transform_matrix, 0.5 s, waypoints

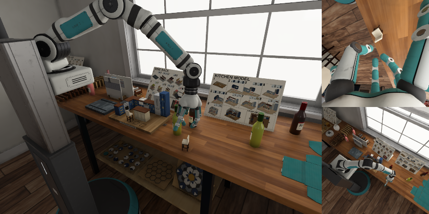R 319 -563 162, -17 -4 -98, 27 -96 -1, 27, tips 0 -22 147, 112 -37 130, 13 18 146, -13 17 147, -112 -36 130. Base. Camera -323 -886 614, 71 54 -45, 58 -81 -6
matrix: 0.948 0.270 -0.170 0.319 0.268 -0.963 -0.039 -0.563 -0.174 -0.008 -0.985 0.162; gripper: 0.027; thumb: 0.000 -0.022 0.147; index: 0.112 -0.037 0.130; middle: 0.013 0.018 0.146; ring: -0.013 0.017 0.147; little: -0.112 -0.036 0.130
base: 0.000 0.000 0.000

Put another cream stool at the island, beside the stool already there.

matrix: 0.947 0.274 -0.167 0.320 0.271 -0.962 -0.045 -0.563 -0.173 -0.003 -0.985 0.132; gripper: 0.028; index: 0.113 -0.037 0.129; middle: 0.013 0.018 0.147; ring: -0.013 0.018 0.147; little: -0.113 -0.037 0.129
